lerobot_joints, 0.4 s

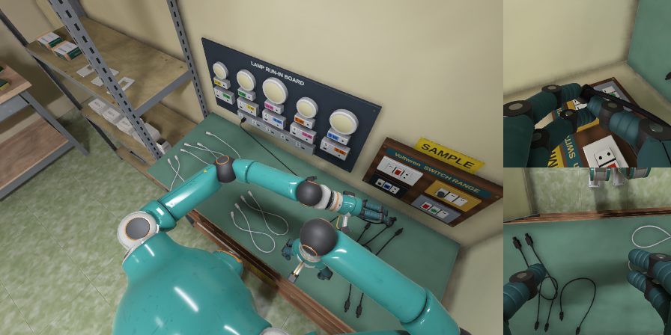R joints 112 78 -49 137 126 -100 1, 284 -178 282, 0 1 -100, 0 100 1, 80, tips 0 -49 146, 12 47 146, -12 47 146. L joints 102 19 -59 86 48 -38 20, 525 -294 299, 40 -86 -32, 10 39 -92, 0, tips 0 9 144, 12 -13 147, -12 3 143. Torso joints 435. Base. Camera 96 -203 1024, 40 38 -83, 61 -79 -7
{"right_j1.pos": 112.0, "right_j2.pos": 78.4, "right_j3.pos": -49.4, "right_j4.pos": 137.2, "right_j5.pos": 126.0, "right_j6.pos": -99.9, "right_j7.pos": 0.9, "right_grip.pos": 63, "right_thumb_x.pos": 0.0, "right_thumb_y.pos": -49.3, "right_thumb_z.pos": 145.8, "right_index_x.pos": 11.5, "right_index_y.pos": 47.5, "right_index_z.pos": 146.4, "right_middle_x.pos": -11.5, "right_middle_y.pos": 47.5, "right_middle_z.pos": 146.4, "left_j1.pos": 101.9, "left_j2.pos": 18.7, "left_j3.pos": -59.2, "left_j4.pos": 86.3, "left_j5.pos": 48.2, "left_j6.pos": -38.5, "left_j7.pos": 19.6, "left_grip.pos": 0, "left_thumb_x.pos": 0.0, "left_thumb_y.pos": 8.5, "left_thumb_z.pos": 143.9, "left_index_x.pos": 11.5, "left_index_y.pos": -13.1, "left_index_z.pos": 146.6, "left_middle_x.pos": -11.5, "left_middle_y.pos": 2.6, "left_middle_z.pos": 143.2, "t1.pos": 434.9, "forward.pos": 0.0, "left.pos": 0.0, "turn_left.pos": 0.0}

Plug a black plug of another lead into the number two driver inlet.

{"right_j1.pos": 112.0, "right_j2.pos": 78.5, "right_j3.pos": -49.4, "right_j4.pos": 137.2, "right_j5.pos": 126.0, "right_j6.pos": -99.9, "right_j7.pos": 0.9, "right_grip.pos": 63, "right_thumb_x.pos": 0.0, "right_thumb_y.pos": -49.4, "right_thumb_z.pos": 145.8, "right_index_x.pos": 11.5, "right_index_y.pos": 48.2, "right_index_z.pos": 146.4, "right_middle_x.pos": -11.5, "right_middle_y.pos": 48.2, "right_middle_z.pos": 146.4, "left_j1.pos": 101.5, "left_j2.pos": 17.3, "left_j3.pos": -59.3, "left_j4.pos": 85.6, "left_j5.pos": 46.8, "left_j6.pos": -37.9, "left_j7.pos": 19.8, "left_grip.pos": 0, "left_thumb_x.pos": 0.0, "left_thumb_y.pos": -9.0, "left_thumb_z.pos": 134.0, "left_index_x.pos": 11.5, "left_index_y.pos": 3.6, "left_index_z.pos": 139.2, "left_middle_x.pos": -11.5, "left_middle_y.pos": 10.5, "left_middle_z.pos": 139.1, "t1.pos": 435.0, "forward.pos": 0.0, "left.pos": -0.1, "turn_left.pos": 0.0}
